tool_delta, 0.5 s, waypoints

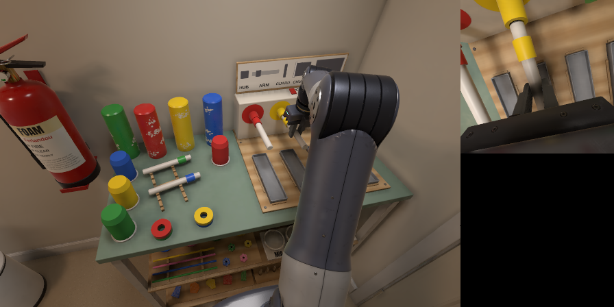R 232 502 625, -3 98 18, 98 -1 21, 20. Base. Head -12 44. Camera 637, 0 70 72, 100 0 0

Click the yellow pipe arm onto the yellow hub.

R523500504500500500480 B500500500
